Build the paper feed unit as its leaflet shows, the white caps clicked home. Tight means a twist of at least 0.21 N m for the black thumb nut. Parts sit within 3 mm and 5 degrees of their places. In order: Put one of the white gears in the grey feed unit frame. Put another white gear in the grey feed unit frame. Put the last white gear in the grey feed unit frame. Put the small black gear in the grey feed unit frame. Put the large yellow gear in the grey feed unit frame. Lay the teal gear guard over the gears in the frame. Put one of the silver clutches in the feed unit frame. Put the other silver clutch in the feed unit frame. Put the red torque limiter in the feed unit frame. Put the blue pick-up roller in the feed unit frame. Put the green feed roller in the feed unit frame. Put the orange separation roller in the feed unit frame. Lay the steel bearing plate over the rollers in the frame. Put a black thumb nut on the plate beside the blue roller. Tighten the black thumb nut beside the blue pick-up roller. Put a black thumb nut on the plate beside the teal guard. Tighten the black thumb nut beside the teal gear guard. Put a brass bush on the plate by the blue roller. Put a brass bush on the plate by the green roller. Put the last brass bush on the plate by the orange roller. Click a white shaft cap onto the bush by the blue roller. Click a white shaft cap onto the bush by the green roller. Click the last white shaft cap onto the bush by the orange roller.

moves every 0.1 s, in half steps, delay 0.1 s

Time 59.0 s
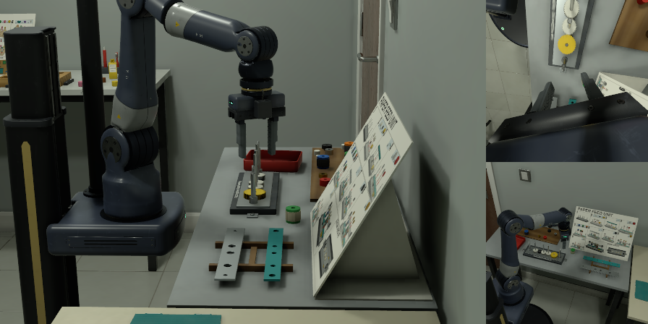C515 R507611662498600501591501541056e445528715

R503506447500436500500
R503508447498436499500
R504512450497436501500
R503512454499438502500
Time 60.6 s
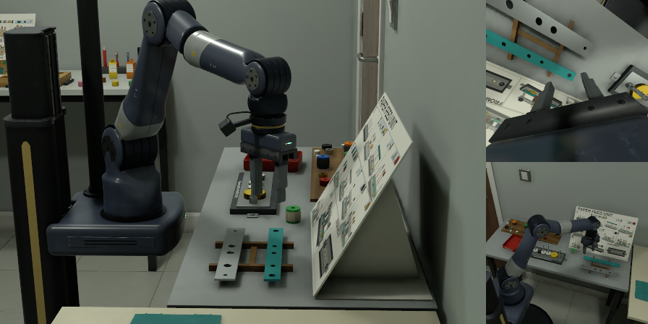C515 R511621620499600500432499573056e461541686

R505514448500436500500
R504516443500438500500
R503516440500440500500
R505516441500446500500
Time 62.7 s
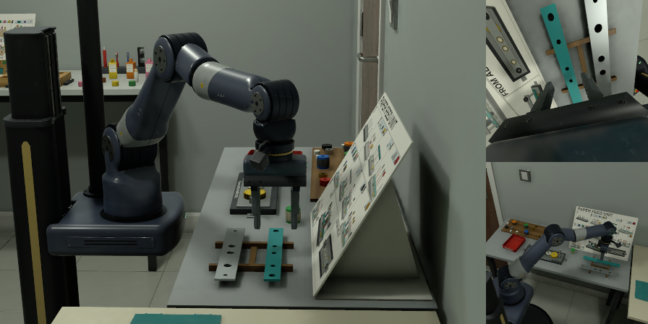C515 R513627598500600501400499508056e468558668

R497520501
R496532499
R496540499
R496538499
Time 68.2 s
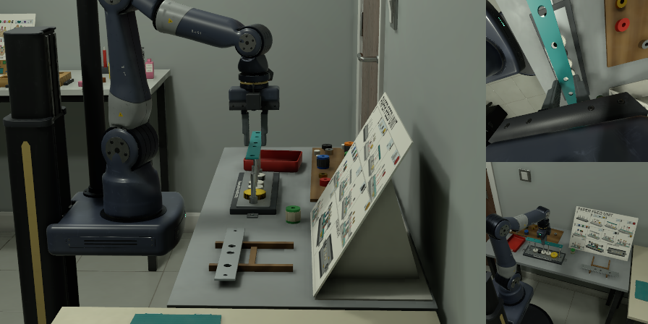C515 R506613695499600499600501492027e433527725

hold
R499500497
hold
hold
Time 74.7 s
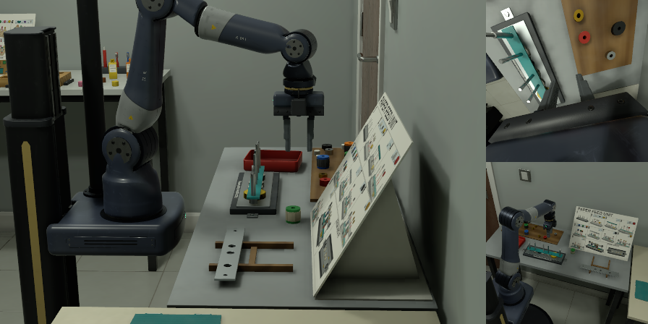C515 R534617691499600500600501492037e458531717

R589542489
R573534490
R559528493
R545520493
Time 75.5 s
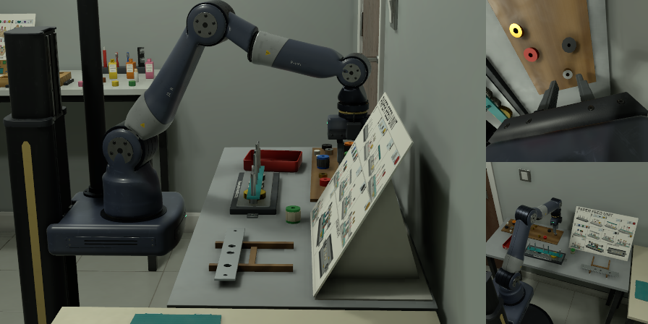C515 R561629689499600500600501492037e484545711

R498498499
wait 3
R497496501
hold
hold
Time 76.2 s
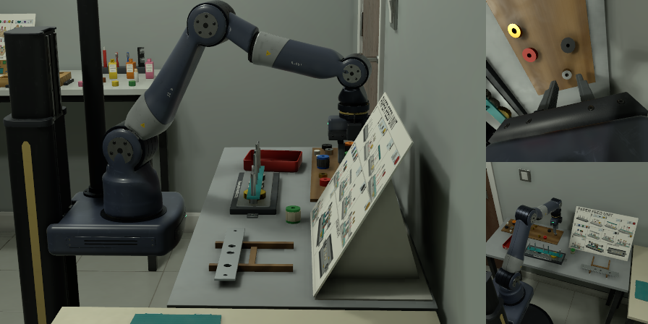C515 R561629688499600500600501492037e484545711

hold
R498514499500500500497
R498530499
R498538499
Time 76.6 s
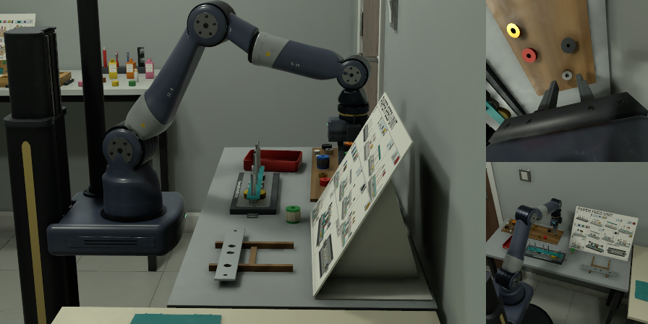C515 R561631688499600500600501492034e484545711

R498538499
R498532499
R497520501
R500508500
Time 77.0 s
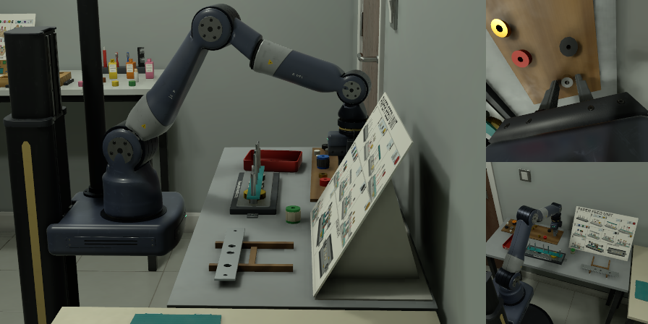C515 R561639688499600500600501492034e486547710

hold
hold
R497498501
R497498501500500500466
hold
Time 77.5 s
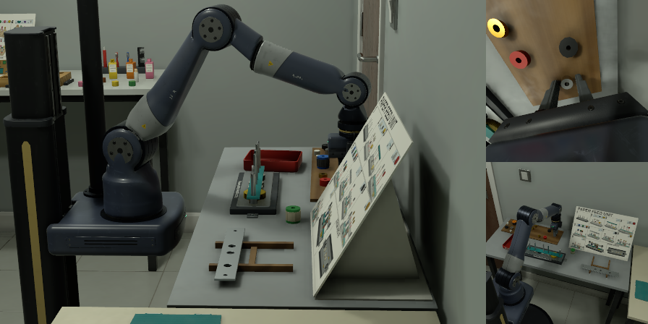C515 R561640688499600500600501492034e486547710

hold
hold
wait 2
R498496499
R498484499
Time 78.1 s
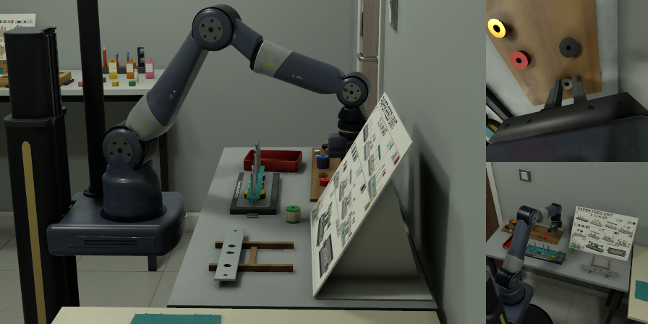C515 R561640688499600500600501492021e486547710

R497464501
R491440503
R476424511
R444426523
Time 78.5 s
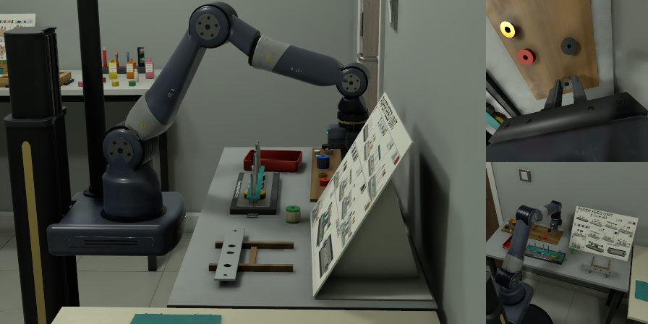C515 R560633689499600500600501492021e484545711

R411438537
R391448546
R387458548
R387462548
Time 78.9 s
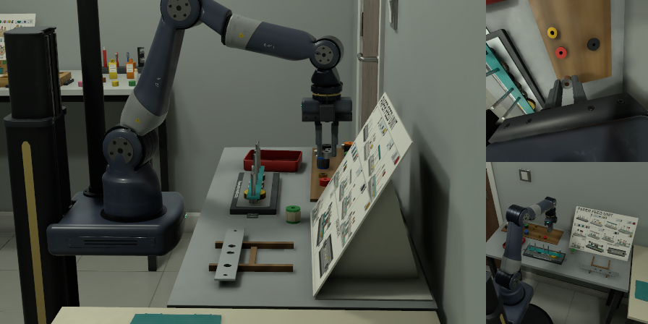C515 R544619696500600499600500492021e466534717

R392466544
R402474541
R414484537
R428494530
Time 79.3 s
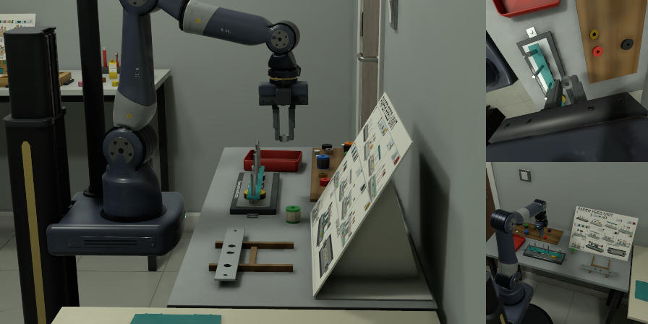C515 R519611706500600499600500492021e438527725

R445502522
R464506515
R480508509
R491506503
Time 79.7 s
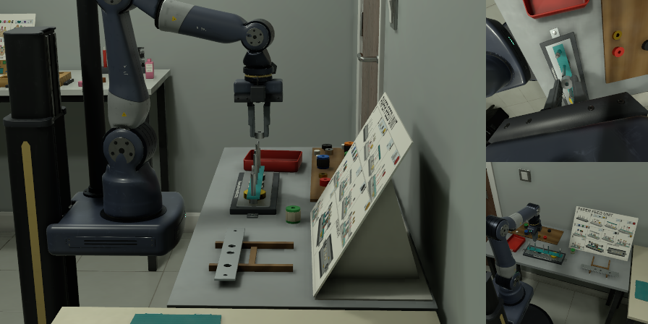C515 R509612710500600499600500492021e430527726

R497502501
hold
hold
hold
hold
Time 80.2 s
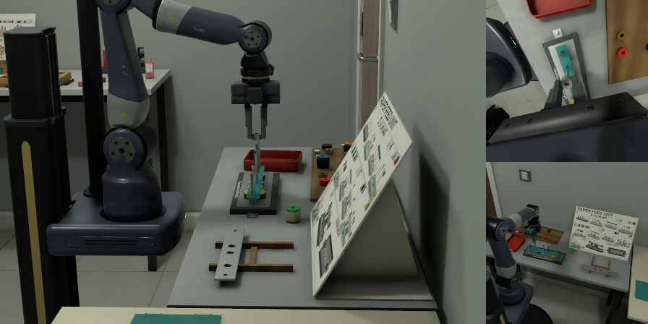C515 R508612711499600500600501492021e429527726

hold
R501500498
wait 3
R500504500
R499512502
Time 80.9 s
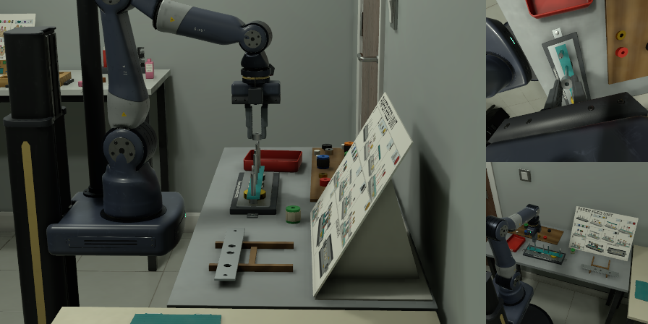C515 R508612711499600500600501492021e429527726

R499514502
R500510500
R500506500
R500506500
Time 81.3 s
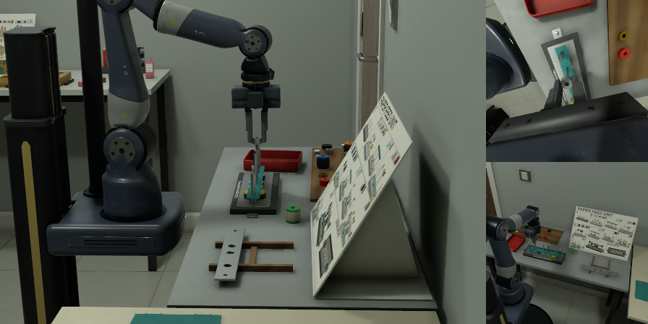C515 R508615711499600500600501492021e430527726

R498506499
R498506499
R500504500
R500504500
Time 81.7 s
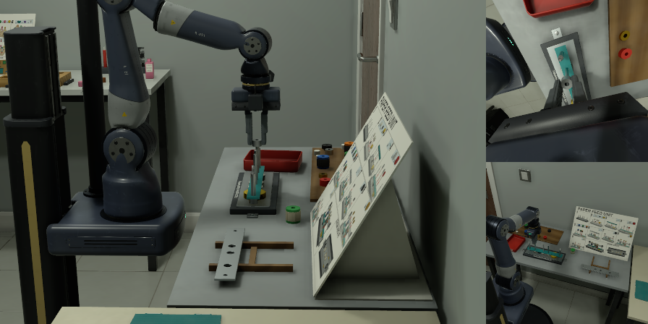C515 R508616711499600499600501492021e431527726

R500504500
hold
hold
hold
R498514499
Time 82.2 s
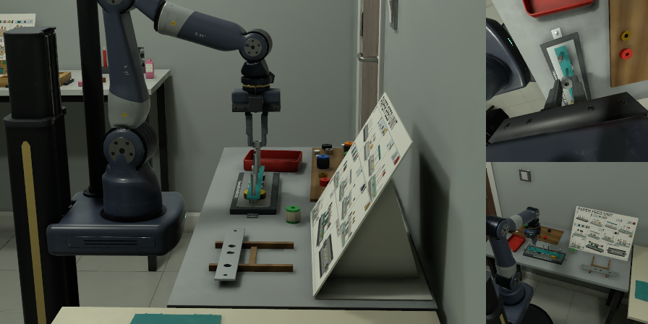C515 R508617711499600499600501492021e431527726

R498528499
R500542500
R500548500
R500546500
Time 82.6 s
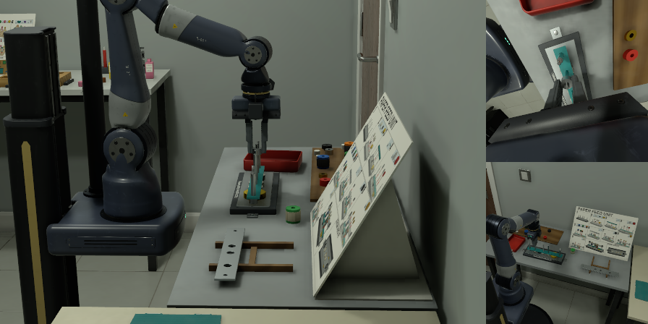C515 R508624711499600500600501492021e435527725

R500540500
R498528499
R500518500
R500508500
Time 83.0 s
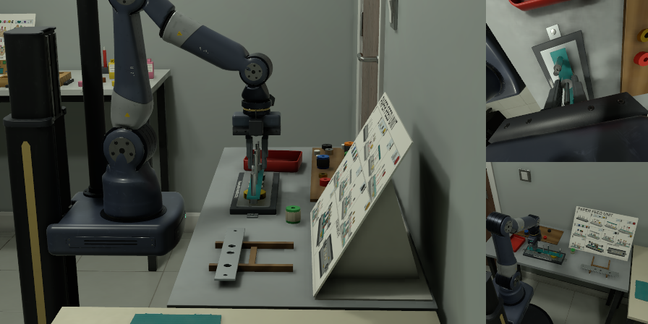C515 R508631711499600500600501492021e438527725

hold
hold
R498500499500500500513
hold
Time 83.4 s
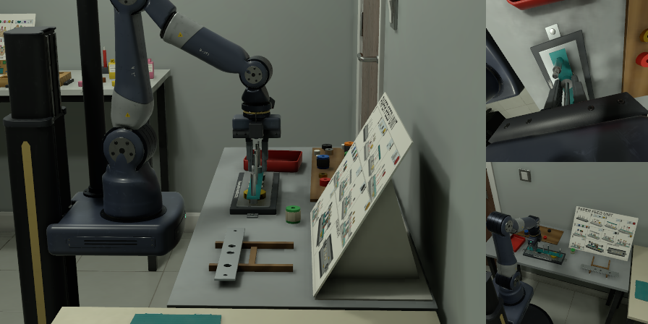C515 R508633711499600499600501492021e439527724

hold
hold
R501496498
R500482500
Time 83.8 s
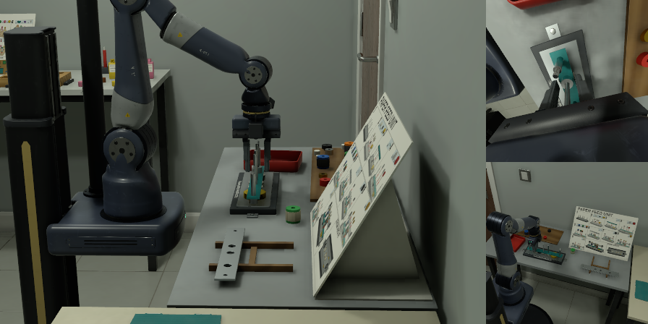C515 R508633711499600499600501492034e439527724

R500464500
R498436499
R502416501
R514416519500504500500
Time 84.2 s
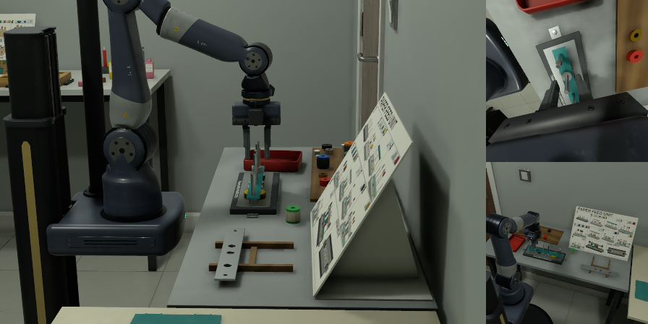C515 R508622711499600499600501492034e434527725

R530432541500510500500
R553464568502518501500
R574492591502526501500
R584514602502532501500
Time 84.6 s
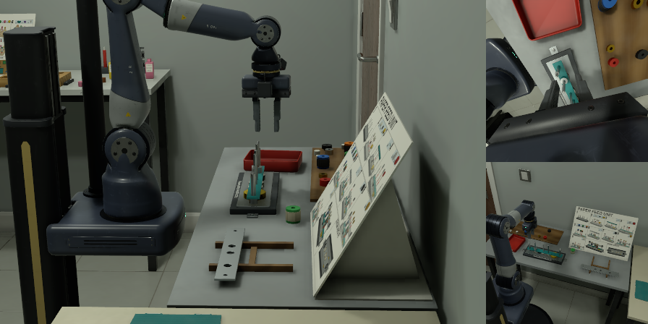C515 R516610722499600499598501482034e434527726

R581526603501536498500
R581536603501538498500
R579542602501538498500
R577542598501538498500
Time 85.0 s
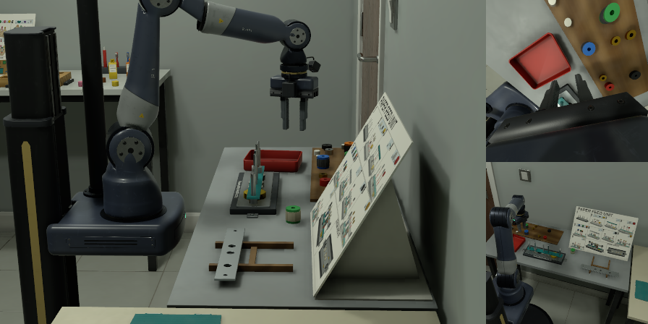C515 R534616744499600499590501457034e453529729

R576540595501536498500
R569538588503530499500
R561534575503524499500
R549526561501518498500
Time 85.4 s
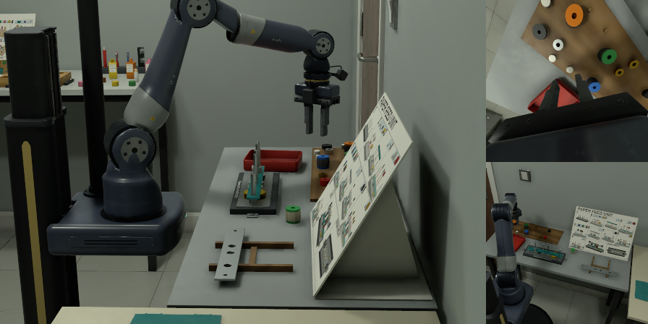C515 R549625764498600499577501436034e472537739

R538522548501512498500
R526514534501508498500
R517508521
R508504510
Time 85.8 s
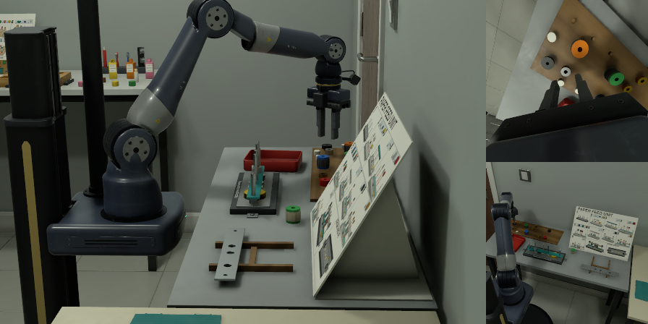C515 R557629774499600499571500430034e482544745

hold
hold
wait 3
R498496496
hold
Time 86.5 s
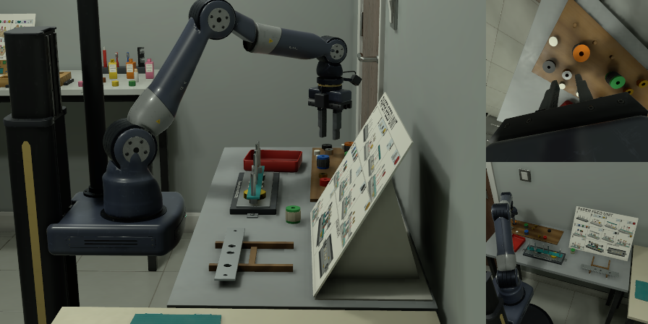C515 R558629775499600499571500430034e483545746

hold
hold
R498514499
R498528499
R498538499
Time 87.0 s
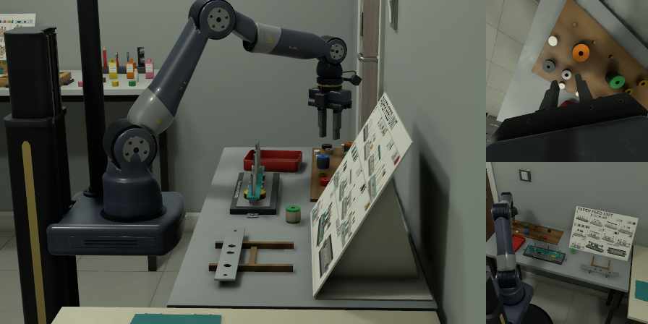C515 R558630775499600499571500430034e483545746

R498540499
R498532499
R498518499
R497508498
